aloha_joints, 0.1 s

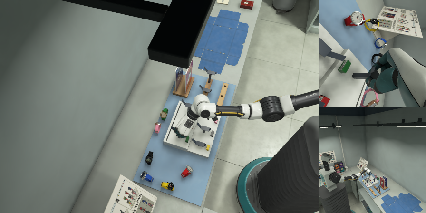R joints 55 -5 43 27 -63 -84, 716 -108 120, 44 -12 -89, 30 95 2, 2, tips 15 34 124, 16 56 125, 7 45 62, -10 43 56, -22 42 51. Torso joints 450. Base. Camera 696 453 1397, 9 -49 -87, -100 -7 -7
[0.963, -0.084, 0.745, 0.473, -1.091, -1.462, 0.02, 0.015, 0.034, 0.124, 0.016, 0.056, 0.125, 0.007, 0.045, 0.062, -0.010, 0.043, 0.056, -0.022, 0.042, 0.051, 0.450, 0.000, 0.000, 0.000]

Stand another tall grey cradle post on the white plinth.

[0.970, -0.081, 0.712, 0.483, -1.069, -1.477, 0.00, 0.016, 0.045, 0.121, 0.018, 0.044, 0.121, 0.007, 0.045, 0.062, -0.010, 0.043, 0.056, -0.021, 0.042, 0.051, 0.450, 0.000, 0.000, 0.000]
